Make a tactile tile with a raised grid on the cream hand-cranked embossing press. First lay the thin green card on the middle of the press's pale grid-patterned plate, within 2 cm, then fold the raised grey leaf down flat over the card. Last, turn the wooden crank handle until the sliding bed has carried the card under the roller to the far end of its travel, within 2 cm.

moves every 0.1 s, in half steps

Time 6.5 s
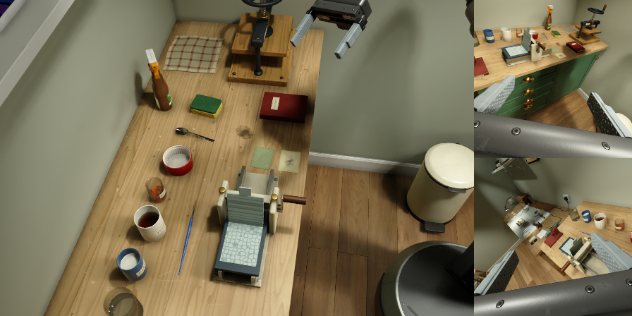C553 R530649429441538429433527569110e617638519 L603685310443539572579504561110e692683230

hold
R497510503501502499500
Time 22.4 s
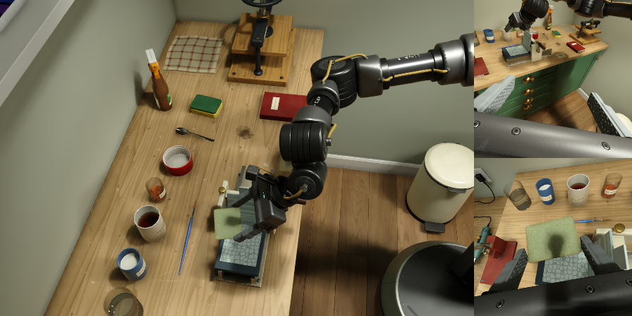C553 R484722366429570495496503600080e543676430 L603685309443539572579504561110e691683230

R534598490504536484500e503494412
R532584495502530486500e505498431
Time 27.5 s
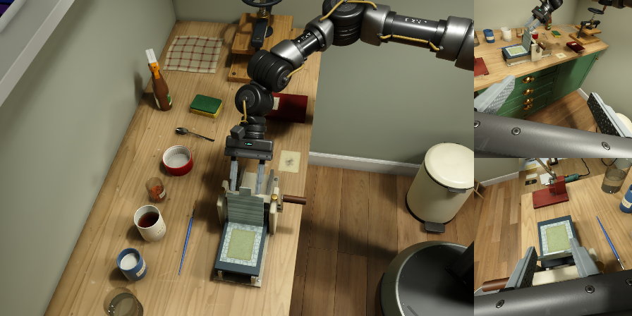C553 R489719386485565425402500520050e553663472 L603685310443539572579504561110e691683230

hold
hold
R500500500500500500478
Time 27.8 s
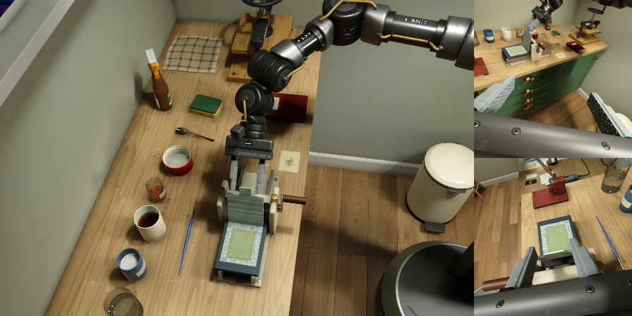C553 R489719386485565425402500520050e553663472 L603685310443539572579504561110e691683230

hold
hold
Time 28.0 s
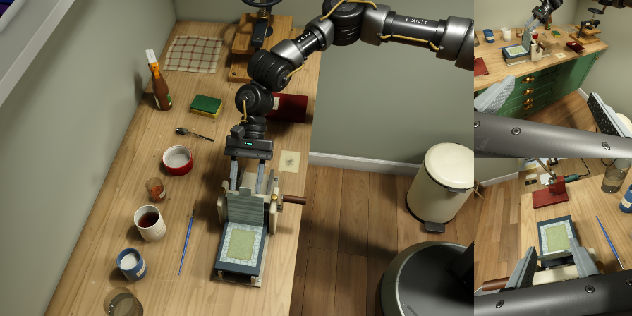C553 R489719386485565425402500520043e553663472 L603685310443539572579504561110e691683230

hold
hold
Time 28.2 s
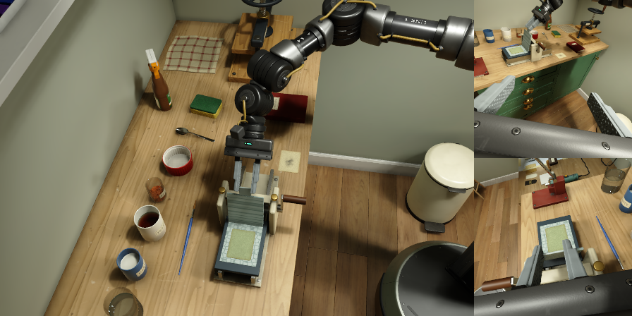C553 R489719386485565425402500520030e553663472 L603685310443539572579504561110e691683230

hold
R501500499
R498498484
R495496468503500500500
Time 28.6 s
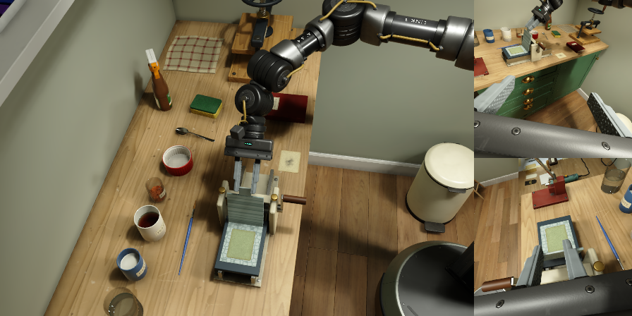C553 R489719386485565425402500520030e552663472 L603685310443539572579504561110e691683230

R491498445506500500497
R488502428507500498500
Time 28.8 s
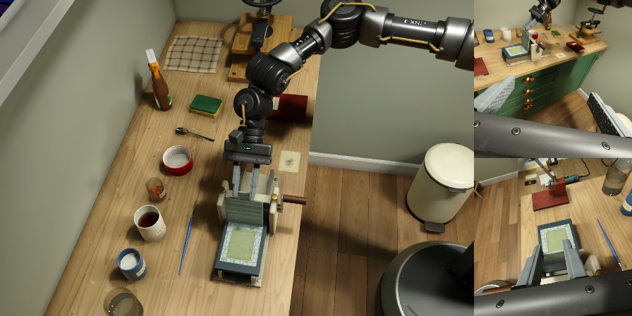C553 R488718381485566426402500520030e551662468 L603685310443539572579504561110e691683230

R485512420507500498500
R485522420507500498500
